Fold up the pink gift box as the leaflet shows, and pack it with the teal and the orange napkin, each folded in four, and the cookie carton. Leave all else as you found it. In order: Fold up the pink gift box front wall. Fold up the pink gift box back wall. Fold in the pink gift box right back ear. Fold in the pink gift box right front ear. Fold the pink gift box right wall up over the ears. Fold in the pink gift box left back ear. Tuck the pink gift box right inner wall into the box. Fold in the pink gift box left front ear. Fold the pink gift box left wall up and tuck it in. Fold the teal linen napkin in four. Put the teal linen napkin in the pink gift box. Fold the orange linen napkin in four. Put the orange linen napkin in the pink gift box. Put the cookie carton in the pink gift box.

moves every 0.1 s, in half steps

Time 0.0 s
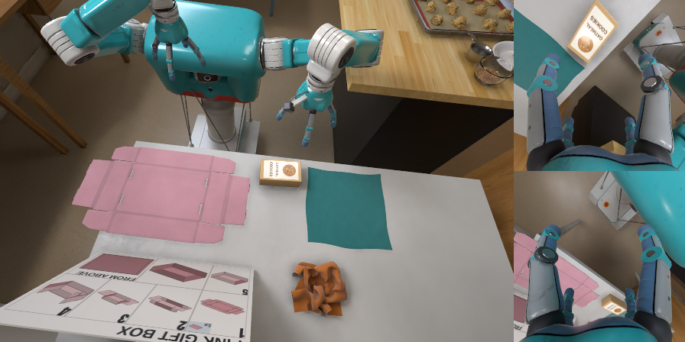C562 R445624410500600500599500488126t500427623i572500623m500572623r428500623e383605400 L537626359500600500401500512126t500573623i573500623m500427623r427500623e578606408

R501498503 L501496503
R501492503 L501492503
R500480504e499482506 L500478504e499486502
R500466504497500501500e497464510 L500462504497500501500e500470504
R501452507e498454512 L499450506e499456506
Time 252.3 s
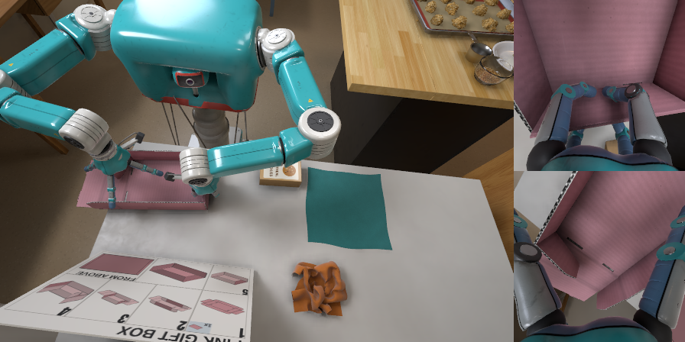C562 R410661333500600500497500400126t500395599i603500601m500604600r396500600e346617363 L468672330497597522430482569013t500515620i515500620m500489618r489500618e539613339

R503444511500478500500i502500498 L499502502514500496500
R502446517500470500500 L502502501514500496500
R502452522500466500500 L502502501511502497500
R501470514500478500500 L501504503508502498500
hold
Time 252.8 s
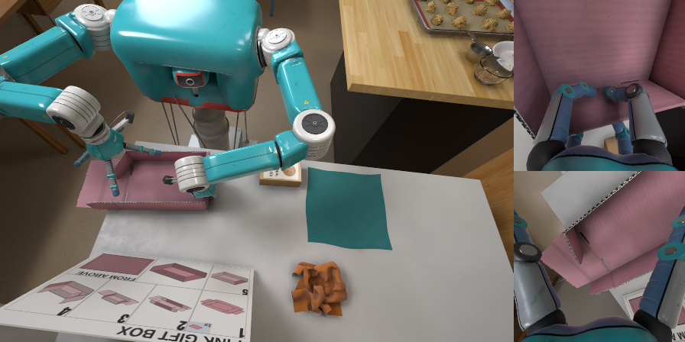C562 R411650337500600500519500402126t500395599i604500600m500604600r396500600e346611363 L468672330500596530430479568013t500515620i515500620m500489618r490500618e536614338

hold
hold
Rt500501501i501500499m500501499r499500499
Rt500516515i492500509m500492509r508500509
Rt500544530i464500526m500464526r536500526
Rt500573529i439500531m500439531r561500531
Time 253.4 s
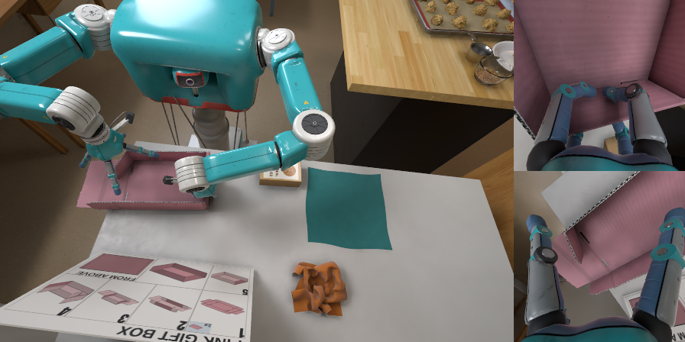C562 R411650337500600500519500402126t500412616i596500609m500596609r404500609e346611363 L468672330500595530430479568013t500515620i515500620m500489618r490500618e536614338

R501496503t500591508i430500523m500430523r570500523
Rt500589482i441500509m500441509r559500509
Ri462500500m500462500r538500500
Rt500524486i487500499m500487499r513500499
Rt500504497i494500497m500494497r506500497
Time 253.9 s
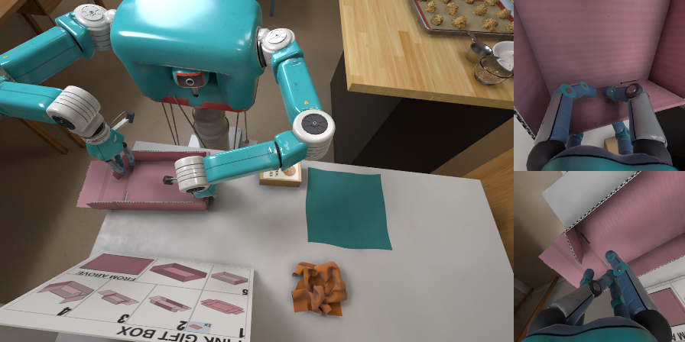C562 R411650337500600500519500402000t500518615i521500631m500524632r479500631e346611363 L468672330500595530430479568013t500515620i515500620m500489618r490500618e536614338

Rt500496503i494500488m500491488r506500488
Rt500489506i495500472m500490472r505500472
Rt500486507i499500464m500498464r501500464
Rt500483508i506500472m500495466r494500472
Rt500489506m500495476
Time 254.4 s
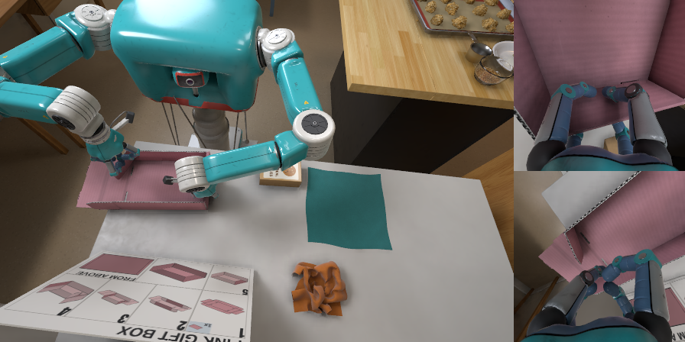C562 R411650337500600500519500402000t500504622i516500594m500517595r484500594e346611363 L468672330500595530430479568013t500515620i515500620m500489618r490500618e536614338

Rt500495502m500502492
Rt500497501i503500498r497500498
R504498502500498500500
R528498511497490501500m500501499
R553496519494482499500
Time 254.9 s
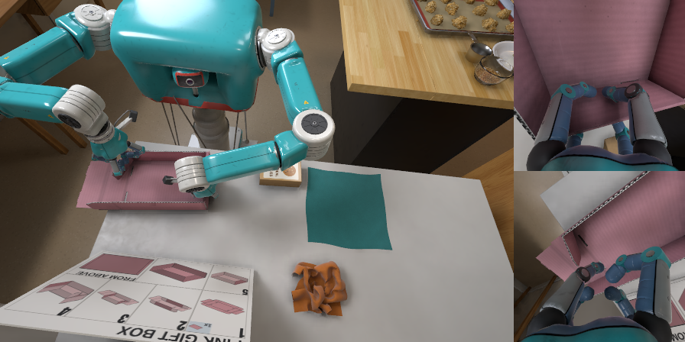C562 R415650338500600499524499403006t500500623i519500591m500519591r481500591e347611362 L468672330500595530430479568013t500515620i515500620m500489618r490500618e536614338

R566496524492478498500
R566496524492476498500
R568498525492476498500
R569496524492478498500
R566496524492478498500
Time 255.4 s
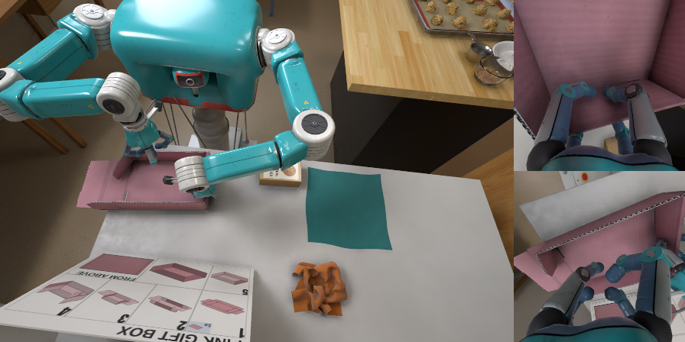C562 R433650344503600492544492410006t500500623i520500591m500520591r480500591e360610357 L468672330500595530430479568013t500515620i515500620m500489618r490500618e536614338

R566498524492478498500
R566498524492478498500
R566498524492478498500e550490491
R566496524492476498500
R566496524492476498500
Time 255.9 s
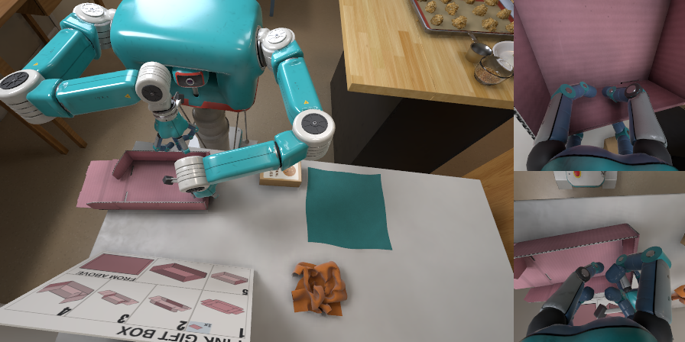C562 R451649350507599486562485423006t500500623i520500591m500520591r480500591e375608354 L468672330500595530430479568012t500515620i515500620m500489618r490500618e536614338

R567498523493478496500
R561498521493480496500
R545504513494486499500
R529512502
R521514495
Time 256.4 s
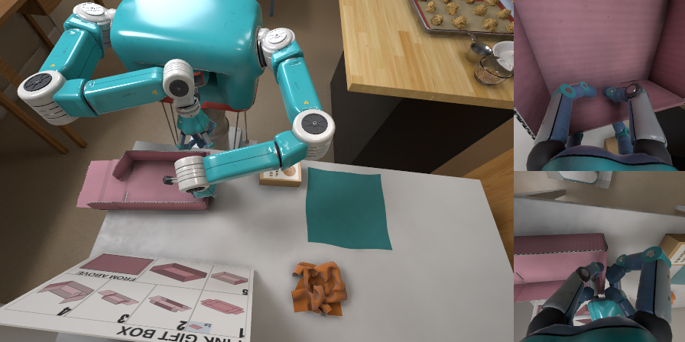C562 R464651353510598482570480432006t500500623i520500591m500520591r480500591e387608354 L468672330500595530430479568012t500515620i515500620m500489618r490500618e536614338

R518514496
R518514496
R516514495
R512508499
hold
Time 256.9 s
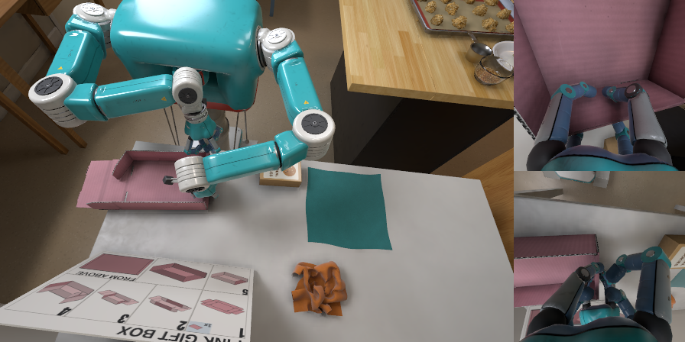C562 R468655352510598482570480432006t500500623i520500591m500520591r480500591e391610354 L468672330500595530430479568012t500515620i515500620m500489618r490500618e536614338

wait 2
R498498499
R495502497
R493504496
R492504498
R494504499
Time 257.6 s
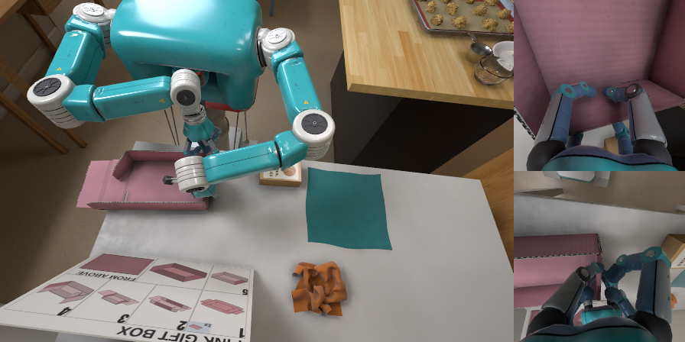C562 R467656351510598482570480432006t500500623i520500591m500520591r480500591e390611354 L468672330500595530430479568012t500515620i515500620m500489618r490500618e536614338

R498504499
R500504500
R499504502
R499504502
R500504500
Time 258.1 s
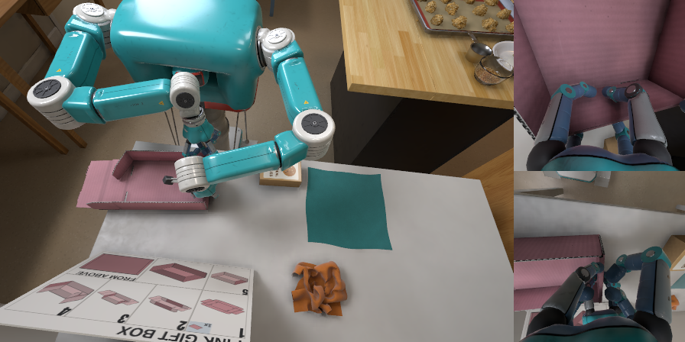C562 R466658351510598482570480432006t500500623i520500591m500520591r480500591e389612354 L468672330500595530430479568012t500515620i515500620m500489618r490500618e536614338

R502504501
R502504501
R500504500
R499504502
R499506502 Lt500490494i483500490m500513492r513500492
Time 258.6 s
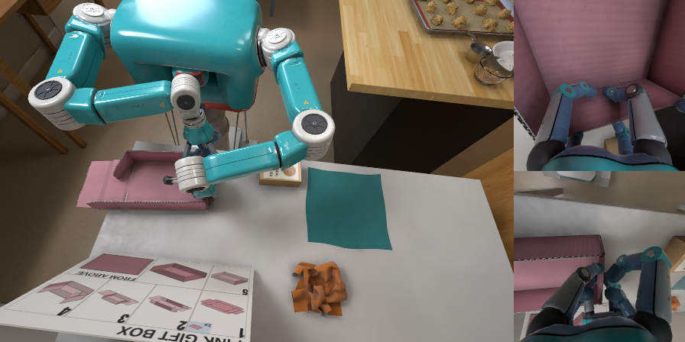C562 R466659351510598482570480432005t500502622i520500591m500520591r480500591e389613354 L468673330500595530430479568012t500515620i515500620m500489618r490500618e536614338

R500506500t500498501 Lt500489493i481500489m500515491r514500491
R502506501t500497502 Lt500487492i479500487m500517489r517500489
Rt500495503 Lt500485490i476500484m500520486r519500486
hold
Rt500493504
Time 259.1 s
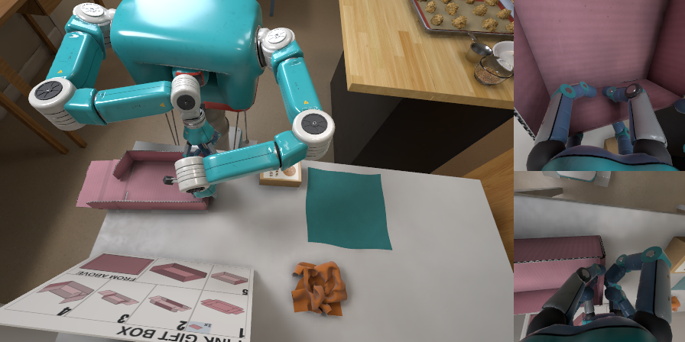C562 R466660351510598482570480432003t500503621i520500591m500520591r480500591e389613354 L468673330500595530430479568012t500515620i515500620m500489618r490500619e536614338

hold
Rt500492505
R500504500t500491505
hold
Rt500490505
Lt500490494i482500490m500514492r513500491
R500508500t500489506 Lt500493497i487500494m500509496r508500495
R499510502t500489506 Lt500496498i491500496m500505498r504500497
Rt500488506 Lt500498499i494500498m500502500r502500499
R499512502 Lt500499499i496500499m500501500r500500499
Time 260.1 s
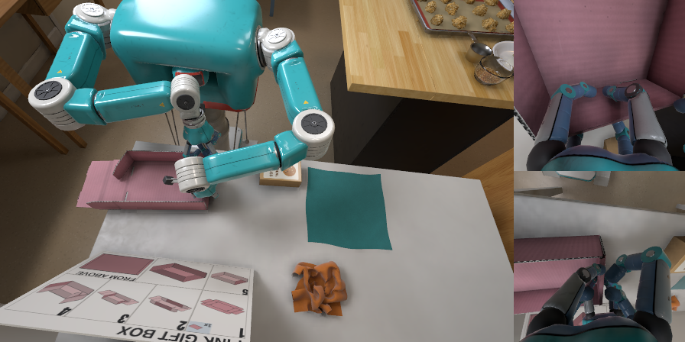C562 R466660351511598482570480432003t500503621i520500591m500520591r480500591e389613354 L468673330500595530430478568014t500516621i515500620m500489619r489500619e536614338

R500514500t500486507 Lt500500499i498500499m500499500r499500500
R500514500 Li499500500m500498501r498500501
R500516500t500484508 Lt500501500i500500501m500498501
Li501500501r498500501
R497518501t500482509 Lt500501501m500499501
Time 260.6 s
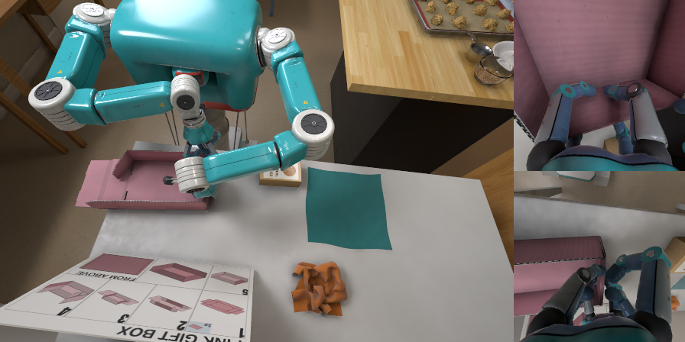C562 R466660351511598482570479432002t500504620i520500591m500520591r480500591e389613354 L468673330500595531430478568017t500517621i516500621m500486619r486500620e536615338

R497520501t500481509
Rt500480510 Lt500499500i498500499m499501500
R498520499t500478510 L503498499i498500500m499502500
R498522499t500477511 Lm499502500
Rt500476511 Lt500499500m499501500
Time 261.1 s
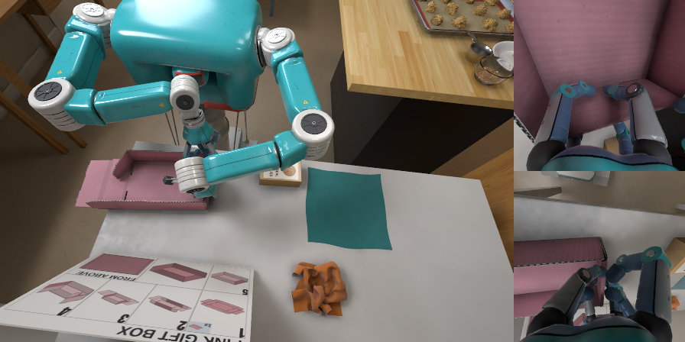C562 R465660351511598481570479432000t500506619i520500591m500520591r480500591e388614354 L468673330500595531430478568018t500517621i516500621m500486620r486500620e536615338

Rt500475512 Lm499501499
Rt500474512 Lm499501499
Rt500472513 Lm499501500
Rt500471513 Lm499501500
Rt500470513 Lm499502500
Rt500471512 Lm499502499
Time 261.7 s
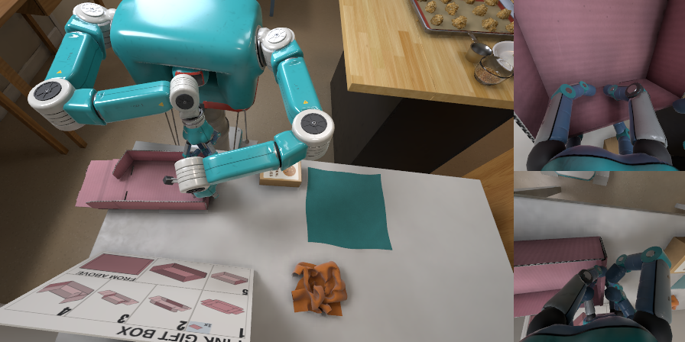C562 R465660351512597481570478432000t500506620i520500591m500520591r480500591e388614354 L468673330500595531430478568018t500517621i516500621m500486620r486500620e536615338

Rt500470512 Lm499502499
Rt500469512 Lm499501499
Lm499501499
Rt500468512 Lm499501499
Rt500467512 Lm499502499
Rt500466512 Li499500500m499502500
R498526499t500467512 Lt500497499i494500498m499505498r504500499
Lt500496498i493500497m499506497r505500498
R497528501 Lt500495498m499507496r505500498
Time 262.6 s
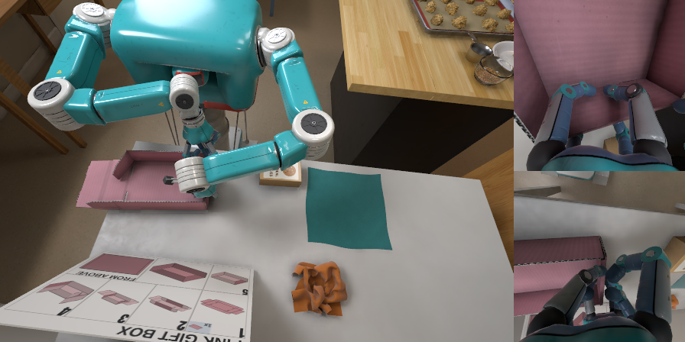C562 R466660351512597481570478432000t500506621i520500591m500520591r480500591e388613354 L468673330500595531430478568016t500516621i515500621m500487620r487500620e536615338

R496528500t500468511 Li493500497m499507497r504500499
R496530500 Lt500496499m499506497
Rt500469511 Lm499506497r503500499
R496528498t500467513 Lm499506497
Rt500466513 Lm499506497
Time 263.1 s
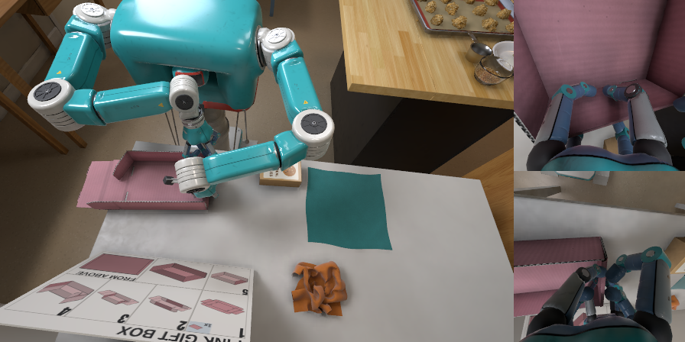C562 R465661351512597481570478432000t500506618i520500591m500520591r480500591e388614353 L468673330500595531430478568015t500516621i515500621m500488620r488500620e536615338

R494526499t500467514 Lm499506497
Rt500466514 Lm499506497r502500499
Rt500464514 Lm499506497
Rt500465514 Lm499506497
Rt500462515 Lm499506497
Rt500465514 Lm499506496
Rt500461515 Lm499506497
Rt500462514 Lm499506497r502500500
Lm499506497
Rt500461514 Lm499507497
Lt500496498m499507496
Rt500460514 Lm499507496
Lm499506496r501500499
R496524498t500459514 Lm499506497
R496518498 Lm499506497
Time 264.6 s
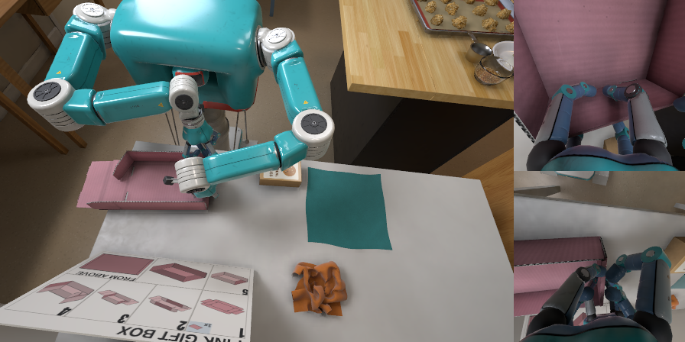C562 R465660351512597481570478432002t500504619i520500591m500520591r480500591e388614353 L468673330500595531430478568014t500516621i515500621m500488619r488500620e536615338

R496512498 Lm499506496
R496508500 Lm499507497
R495504502 Lm499506497
R495500502t500463511 Lm499506497
R496500503 Lm499506496r501500500
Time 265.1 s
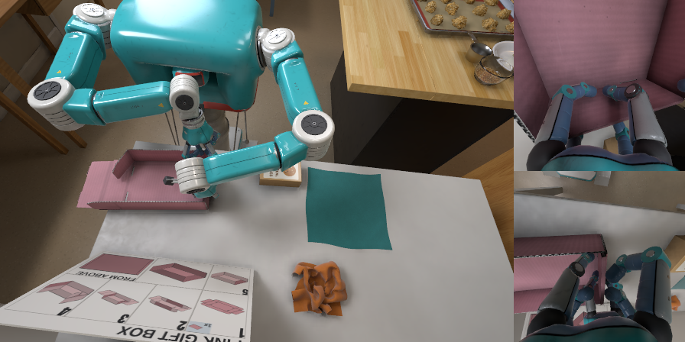C562 R465659350511598482570480432030t500476631i520500591m500520591r480500591e389613354 L468673330500595531430478568014t500516621i514500621m500488619r487500620e536615338

R503490504t500496501 Lm499507496
R503486506502500501500t500506499 Lm499506496
R502486505t500510499 Lm499507496
R502490501503500504500t500512498 Lt500497499i496500498m499505498r500501500
R502494501506502514500t500515495 Lt500499500i498500499m499503499r499500501
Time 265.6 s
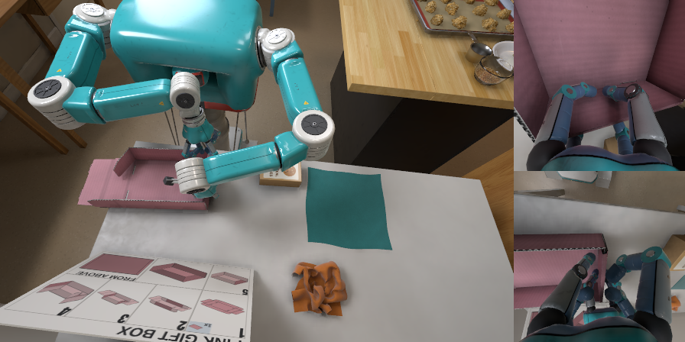C562 R466657350508598484571483431021t500485630i520500591m500520591r480500591e390612354 L468673330500595531430478568014t500515621i514500621m500488620r487500621e536615338

R504496502509502521500t500514494 Lm499503499r499500500
R504498500510502524500t500510495 Lm499503498
R503498499512504525500t500507496 Lm499503498
R504498500512504525500e544482510 Lm499503498r501500500
R504500502508502518500e535472510 Lm499504498
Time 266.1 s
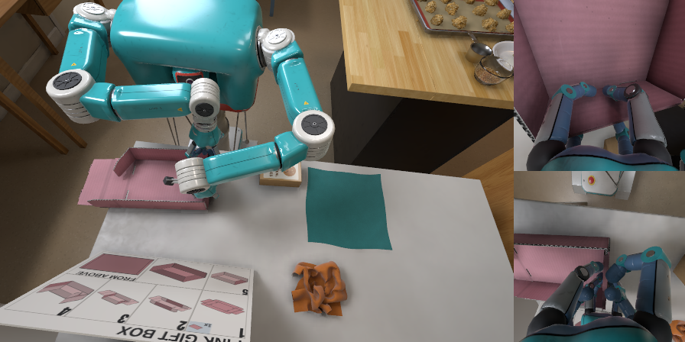C562 R466657350486599494570506429007t500499623i520500591m500520591r480500591e401608356 L468673330500595531430478568015t500516622i515500621m500487620r486500621e536615338

R502502501t500501500 Lm499504499
R500504500e499490502 Lm499504499
R499506502 Lm499504498
R499504502 Lm499504498
R499506502 Lm499503498
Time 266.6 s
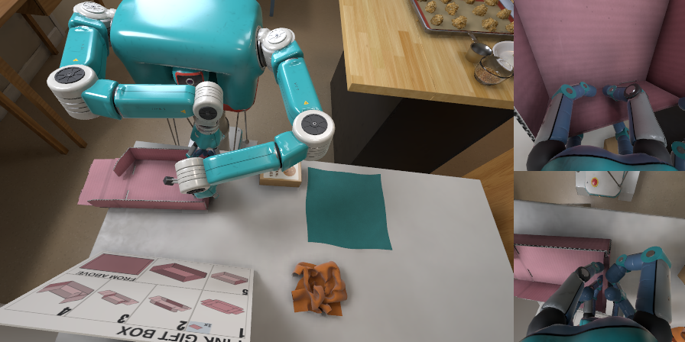C562 R466658350484599495570508429006t500500623i520500591m500520591r480500591e403605356 L468673330500595531430478568015t500516622i515500621m500488620r486500621e536614338

R500506500 Lm499503498
R501504503 Lm499503498
R501504503 Lm499503498
R499504502 Lm499504498
R500504500 Lm499504498
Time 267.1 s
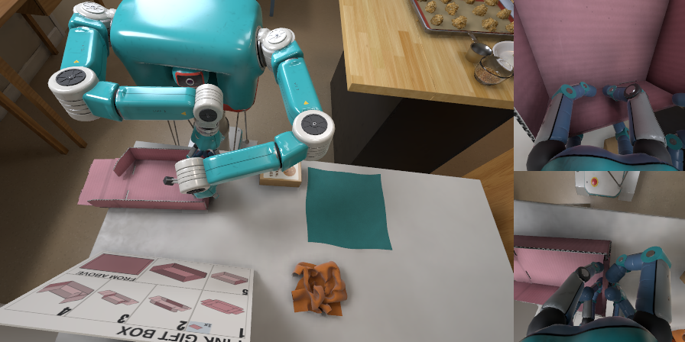C562 R466660350484599495570508429006t500500623i520500591m500520591r480500591e403606356 L468673330500595531430478568015t500516622i515500621m500487620r486500621e536614338

R500504500 Lm499504498
R501506503 Lm499504498
R501506503 Lm499504498
R499506502 Lm499504498
R499504502 Lm499504498
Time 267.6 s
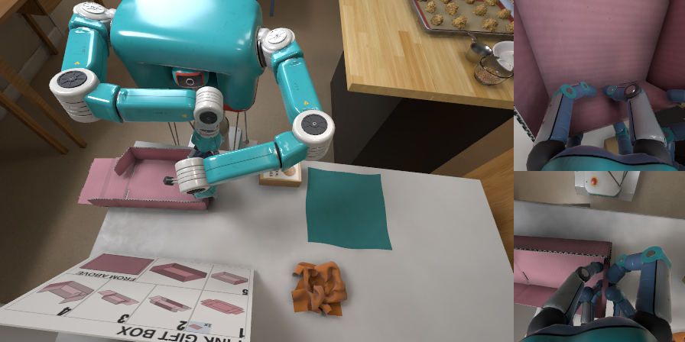C562 R466662350484599495570508429007t500500623i520500591m500520591r480500591e403607356 L468673330500595531430478568015t500515622i515500621m500487620r486500621e536614338

R499504502 Li498499499m499504498
R499504502 Li498499499m499504498
R499504502 Li498499499m499504498
R500504500 Li498499499m499504498
R502504501 Li498499499m499504498
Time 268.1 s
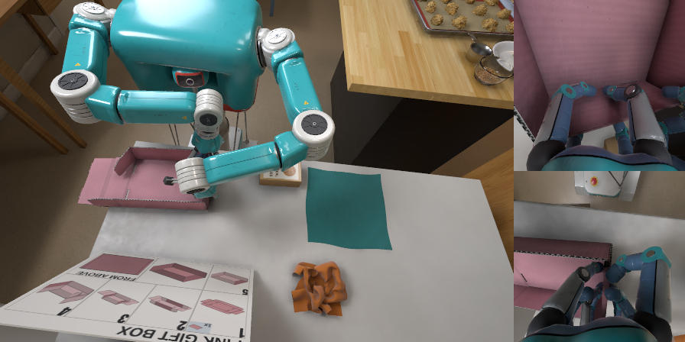C562 R466664350484599495570508429007t500500623i520500591m500520591r480500591e403608356 L468673330500595531430478568015t500515622i515500621m500488620r486500621e536614338

Li498499499m499504498
Li498499499m499504498
R499496502 Li498499499m498504498
Li498499499m498504498
Lm498504498
Lm498504498
Lm498504498
Li498499499m498504498
Li498499500m498504498
Li498499500m498504498r501499499
R501492503 Li498499499m498504498r501499499
R499484502 Li498499499m498504498r501499499
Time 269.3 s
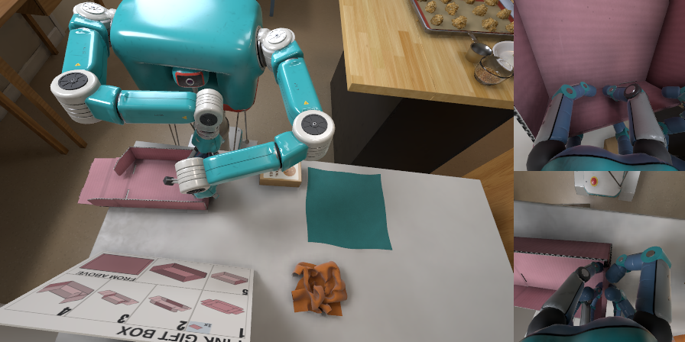C562 R466664351484599495570508429007t500500623i520500591m500520591r480500591e403608356 L468673330500595531430478568015t500515622i515500621m500488620r486500621e536614338

R499476502 Li498499499m498504498
R499474502 Li498499500m498504499r501499500
R501476503 Li498499500m498504499r501499500
R504478502 Li498499499m498504498
R506482501 Li498499499m498504498r501499499
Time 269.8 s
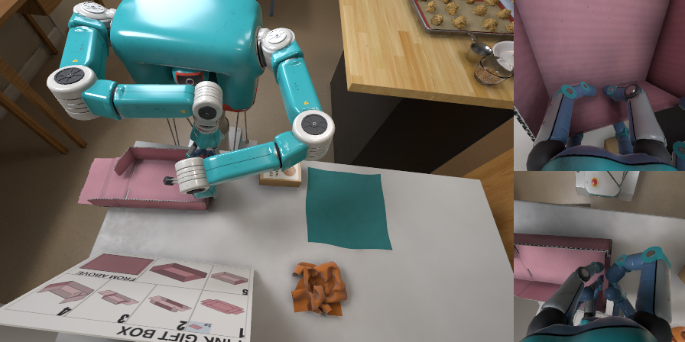C562 R466658350484599495570507429007t500500623i520500591m500520591r480500591e403605356 L468673330500595531430478568015t500515622i515500621m500488620r486500621e536614338

R511490501 Li498499499m498504498
R511494501 Li498499499m498504498r501499499
Li498499499m498504498
R501498503 Li498499499m498504498
Li498499499m498504498
Li498499499m498504498
Li498499499m498504498
Li498499500m498504498
R499500502 Li498499500m498504498
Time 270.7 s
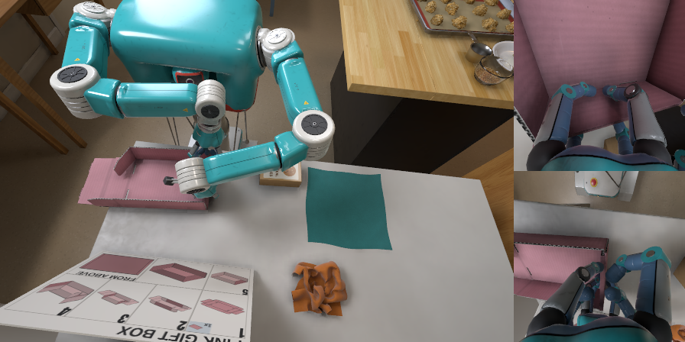C562 R468657351484599495570508429007t500500623i520500591m500520591r480500591e404605357 L468673330500595531430478568014t500515622i515500621m500488620r486500621e536614338

R499504502 Li498499499m499504498
R500504500 Li498499499m499503498
R502504501 Li498499499m499504498
R501504503 Li498499499m499504498
R501504503 Li498499499m499504498
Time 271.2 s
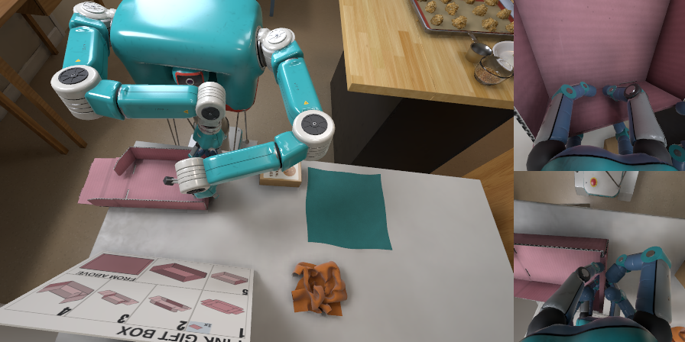C562 R468659350484599495570508429006t500500623i520500591m500520591r480500591e404606357 L468673330500595531430478568015t500515622i515500621m500488620r486500621e536614338

R499506502 Li498499499m499504498
R500508500 Li498499499m499504498
R500498500t500498501 Li498499499m499504498
Li498499499m499504498
Li498498499m499504498
Rt500497502 Li498498500m498503499
Li498498500m499503499
Li498498499m499503498
Li498498499m499504498
R499504502 Li498498499m499504498r501500500
R499510502t500497502 Li498498499m499504498
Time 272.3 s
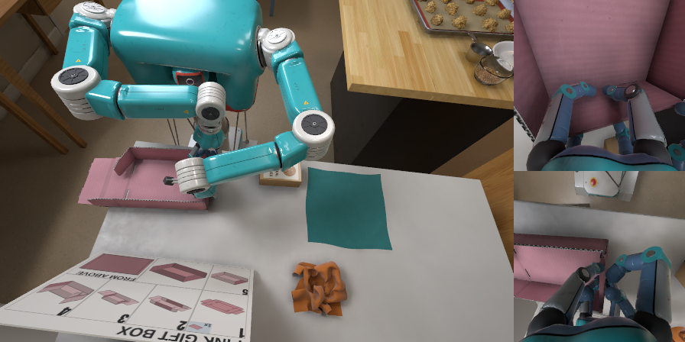C562 R468659351484599495570507429005t500501623i520500591m500520591r480500591e404606357 L468673330500595531430478568015t500515622i515500621m500488620r486500621e536614338

R497514501t500496502 Li498498499m499504498
R498518499 Li498498499m499504498
Rt500494503 Li498498499m499504498
R501518498t500493504 Li497498499m498504498
Lt499497498i496498498m498505497r503500499
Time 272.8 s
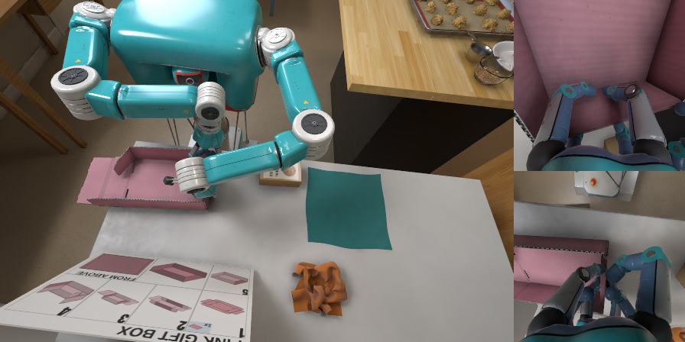C562 R467659351485599495570507429003t500503621i520500591m500520591r480500591e404606357 L468673330500595531430478568015t500515622i515500621m500488620r487500621e536615338

R499518497 Li495498498m498507497r504499498
R499520497t500492505 Lt499497498i494498497m498507496r504499498
Rt500491505 Li494498498m498507497
Li494498498m498507497r504499499
Rt500490506 Li495498498m498507497r504499499
Li495498498m498507496r504499499
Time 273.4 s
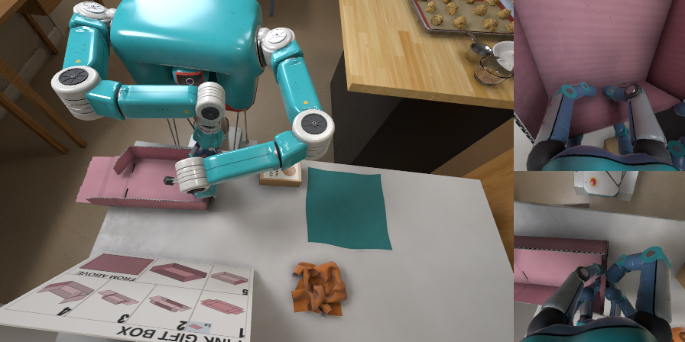C562 R467659351485599495570507429003t500503620i520500591m500520591r480500591e404606357 L468673330500595531430478568013t500514621i514500621m500488620r487500621e536615338

Li495498498m498508496r504499498
Rt500489507 Li495498498m498508496r504499498
Li495498498m498508496r504499498
Rt500488508 Lt499498499i495498498m498508496r503499498
Lt499498499i495498498m498508496r503499498
Rt500486508 Lt499498499i495498498m498508496r504499498
Rt500484508 Lt499498499i495498498m498508496r504499499
Li496498498m498505497r500499500
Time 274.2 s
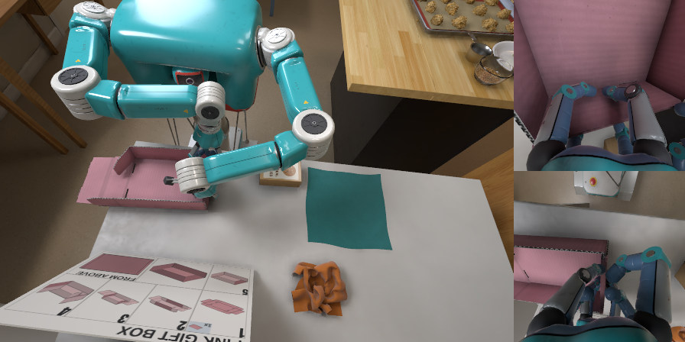C562 R467659351485599494570507429003t500503622i520500591m500520591r480500591e404606357 L468673330500595531430478568013t500515621i515500621m500488619r487500621e536615338

Rt500484508 Lt499500500i498498499m499503498r499499500
Rt500483508 Lt500501501i499498500m499501500r498499501
R498520499t500483508 Li500498500m499500500
Lt500501501i500498500m499500501
Rt500483508 Lt500501501i500498500m499499501
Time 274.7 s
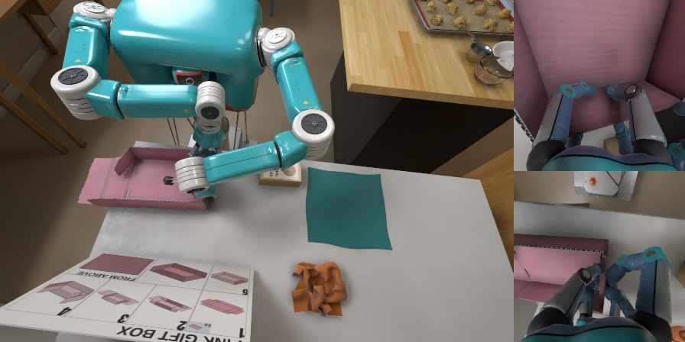C562 R468659351485599494570507429004t500502623i520500591m500520591r480500591e404606357 L468673330500595531430478568017t500516622i516500621m500486620r485500622e536615338

Rt500482508 Lt500501500i500498500m499500500
Li500498500m499500500r499500500
Rt500480507 Lt500501500i500498500
Rt500480507 Lm500498501
R498520499 Lr499500500
Rt500480508
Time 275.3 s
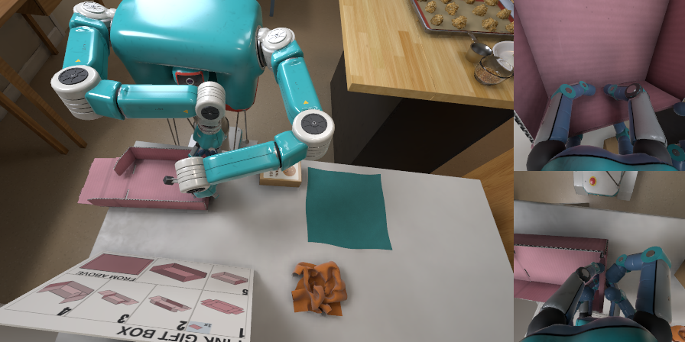C562 R468659351485599494570507429005t500501623i520500591m500520591r480500591e404606357 L468673330500595531430478568019t500518622i517500622m500485621r484500622e536615338

R497520501t500481508 Lt500499500i499500500
hold
hold
L501498498r501500500
L502498496
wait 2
Lt500498499i497500499m500502499r502500499
Lt500494497i491500496m500508496r508500496
Lt500489494i485500492m500515492r514500492
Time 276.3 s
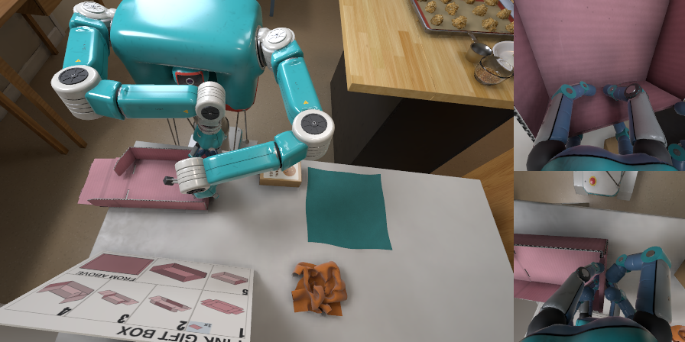C562 R468659350485599494570507429006t500501623i520500591m500520591r480500591e404606357 L468673330500595531430478568017t500516622i515500621m500486621r486500621e536615338

Lt500487493i481500489m500517490r517500490
Lt500490495i484500491m500513493r513500492
Lt500490495i483500490m500515492r515500492
Rt500481507
Lt500492496i485500492m500512494r512500494
Lt500494498i489500495m500508496r508500496
Rt500483508 Lt500493497i487500494m500509495r509500495
R496520503t500483508 Lt500494497i488500494r508500495
hold
